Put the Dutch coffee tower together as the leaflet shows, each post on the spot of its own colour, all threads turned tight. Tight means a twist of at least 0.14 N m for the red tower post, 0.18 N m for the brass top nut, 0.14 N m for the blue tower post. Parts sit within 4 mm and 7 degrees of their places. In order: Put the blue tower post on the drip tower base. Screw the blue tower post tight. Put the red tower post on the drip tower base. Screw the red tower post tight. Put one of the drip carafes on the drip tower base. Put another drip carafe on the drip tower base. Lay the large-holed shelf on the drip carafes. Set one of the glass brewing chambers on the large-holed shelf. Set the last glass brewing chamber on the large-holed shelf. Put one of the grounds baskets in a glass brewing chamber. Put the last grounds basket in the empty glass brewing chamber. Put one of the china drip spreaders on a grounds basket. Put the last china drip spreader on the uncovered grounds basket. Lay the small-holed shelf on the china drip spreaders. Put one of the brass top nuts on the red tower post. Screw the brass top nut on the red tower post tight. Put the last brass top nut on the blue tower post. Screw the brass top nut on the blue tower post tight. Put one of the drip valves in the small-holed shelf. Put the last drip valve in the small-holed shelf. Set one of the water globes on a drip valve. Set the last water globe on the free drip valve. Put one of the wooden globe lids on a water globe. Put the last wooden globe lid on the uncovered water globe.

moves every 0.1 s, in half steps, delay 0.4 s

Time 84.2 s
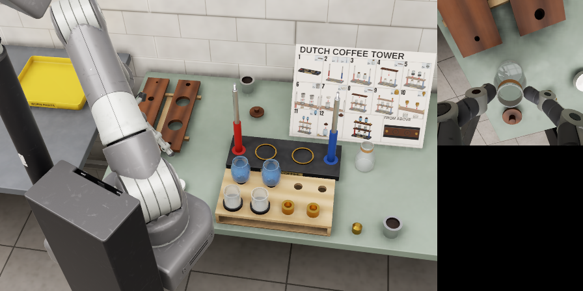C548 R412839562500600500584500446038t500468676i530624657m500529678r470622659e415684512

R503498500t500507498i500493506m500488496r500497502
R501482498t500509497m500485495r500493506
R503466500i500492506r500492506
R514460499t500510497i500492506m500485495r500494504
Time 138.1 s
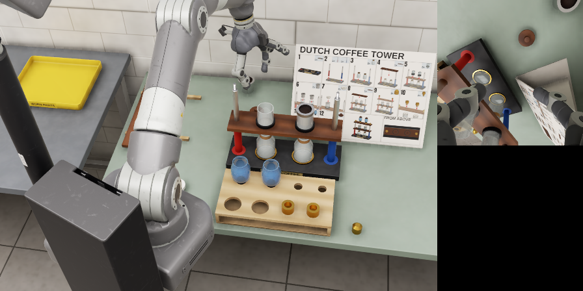C548 R508807605516598488554501584069t500453676i530623658m500545678r470625657e468699527

R491550576506398492500
R491546573507406495500
R495544569508414496500
R498544558510426498500
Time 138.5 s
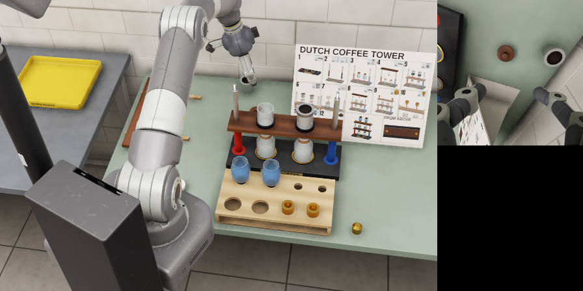C548 R505817622525597505478501598069t500453676i530623658m500545678r470625657e468708532

R499546548508440499500
R500546531506462499500
R500544513
R500530503
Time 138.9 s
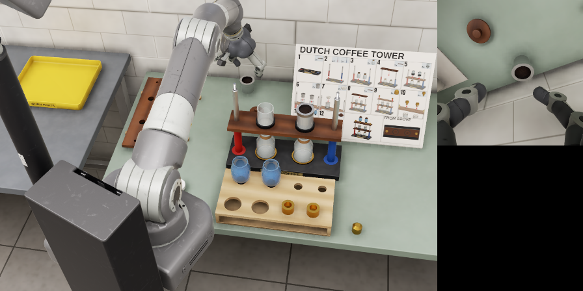C548 R503828639519595524419501558069t500453676i530623658m500545678r470625657e476720533

R501512498
R501502498
hold
Rt500501500m500499500
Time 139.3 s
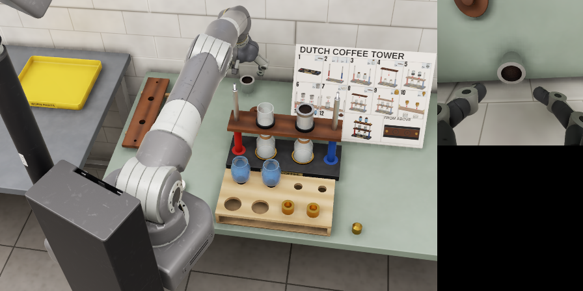C548 R503838646511594532405501531069t500453676i530623658m500545678r470625657e480733534

R500510500t500505500m500495500
R497528500
R497542500t500505500m500495500
R500546500t500505500m500495500
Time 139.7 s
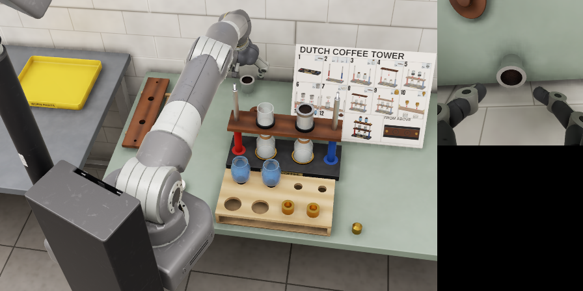C548 R503839646511594532405500532069t500453676i530623658m500545678r470625657e480734534

R500532500500498500500t500505500m500495500
Rt500505500m500495500
Rt500505500m500495500
R500498500t500505500m500495500
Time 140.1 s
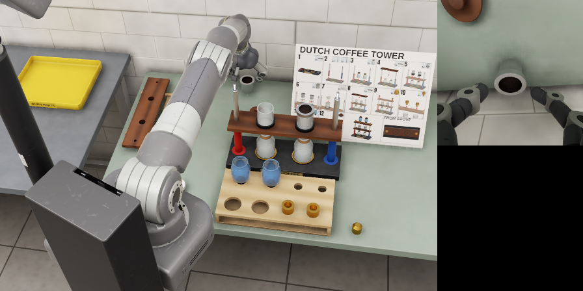C548 R502845646511594532405500532061t500456676i530623658m500541678r470625657e480739535

Rt500505500m500495500
Rt500502499i500501499m500496499r500499501
Rt500506499i500498501m500491498r500496504
Rt500509498i500494505m500485496r500493506
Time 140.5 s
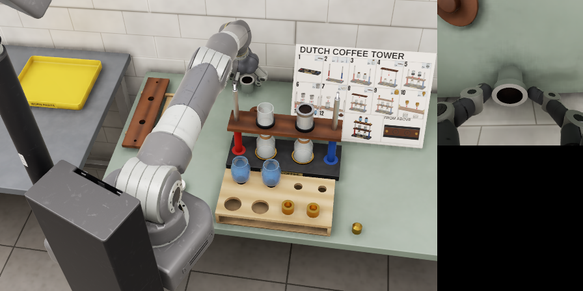C548 R502849646510594532405500531051t500461676i530623658m500535678r470625657e479743535

Ri500491507r500493506
R500488500t500511497i500493505m500484496r500492506
R500470500i500495504r500492506
R502452491500506500500i500498501r500492506
R505444475500512500500t500510498r500492505
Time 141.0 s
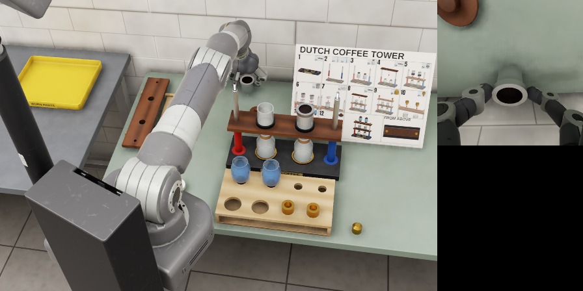C548 R502849646511594532405500531047t500463676i530618663m500534678r470622659e479743535

R507440454500520500500r500492505
R509436432500532500500i500496502r500492505
R511432418500540500500i500494504r500492505
R513428412497542500500i500493504r500492504
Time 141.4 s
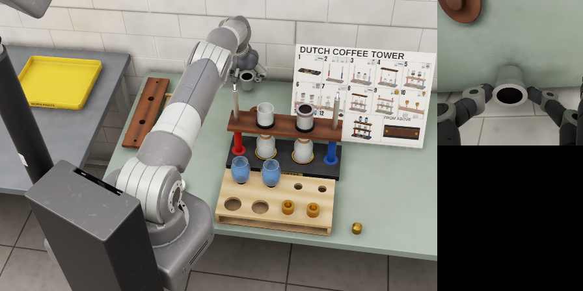C548 R502843645511594532405500533046t500464676i530608670m500533678r470612667e480736535

R516426406497544500500
R514424405497546500500
R514424405497548500500i500498501r500496501
R513426407497548500500
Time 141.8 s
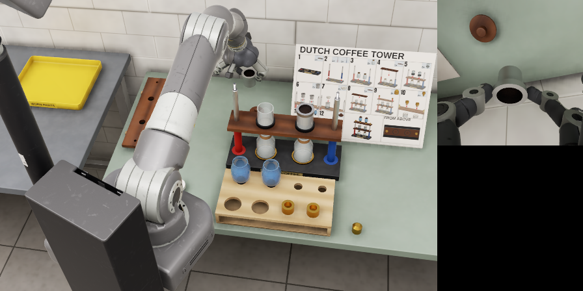C548 R504829632518594530415499553046t500464676i530606671m500533678r470603672e478710530

R514428405497546500500
R515426403497546500500
R514426405497546500500
R514428405497548500500
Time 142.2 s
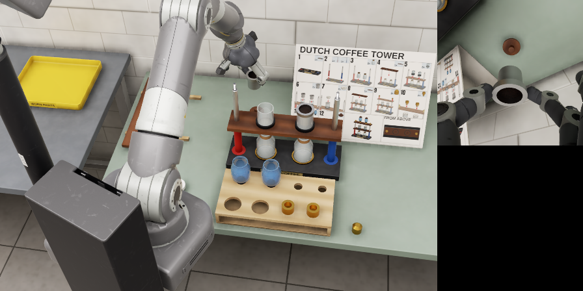C548 R508813611527594522438499579046t500464676i530601674m500533678r470597675e470687520

R514434408497546500500
R513444412497542500500
R512460426497536500500
R508484452497524500500
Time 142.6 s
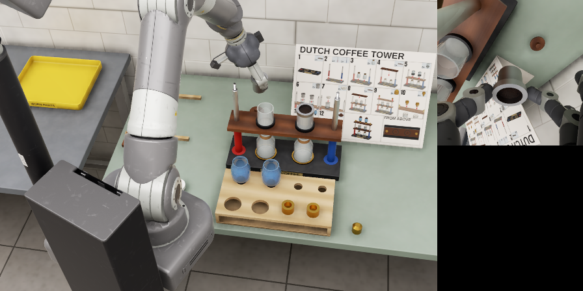C548 R511797589532594512469499595046t500464676i530600675m500533678r470594676e463671507

R503508474496512499500
R502526491
R500530500
R499518502
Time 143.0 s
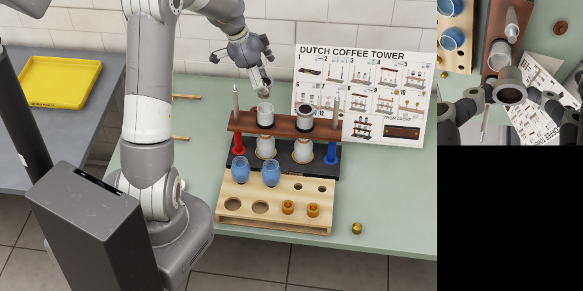C548 R514785570534594502500498600046t500464676i530600675m500533678r470594676e459662495

hold
R500498500
hold
R500504500
